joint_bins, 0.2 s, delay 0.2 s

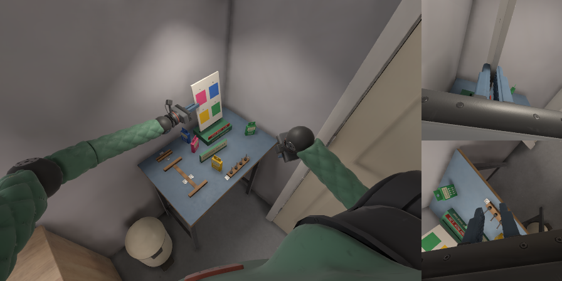R joints -25 38 15 132 26 -88 114, 489 -513 1014, 38 -18 -91, -90 14 -41, 27. L joints 62 11 -95 64 41 26 33, 895 -270 1047, 34 -94 4, -93 -33 13, 8. Torso joints 938. Base. Head -23 49. Camera 134 -36 1693, 60 -25 -76, -39 -92 0

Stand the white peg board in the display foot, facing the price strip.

128 128 128 128 128 128 128 61 126 125 129 122 125 130 122 0 128 128 128 128 128 128
